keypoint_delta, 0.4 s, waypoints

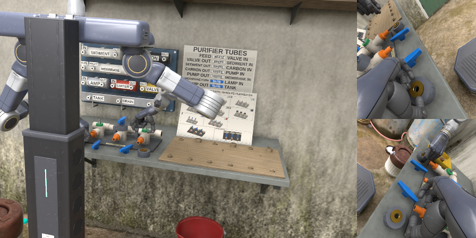R -134 473 1467, 0 100 1, -98 0 21, 24, tips 16 19 107, 17 74 108, 6 43 74, -10 40 66, -21 39 59. L -447 558 1528, 0 100 1, -98 0 20, 24, tips 16 -20 107, 17 -74 108, 6 -43 74, -10 -40 66, -22 -39 59. Base. Camera 582, 2 26 97, 100 -7 0

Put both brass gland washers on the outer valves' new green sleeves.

R510586494504500498495500499t500500500i499500500m500500500l501500499 L500501501504499498496499500t500500500i499500500m500500500r500500499l500500500 B500500500
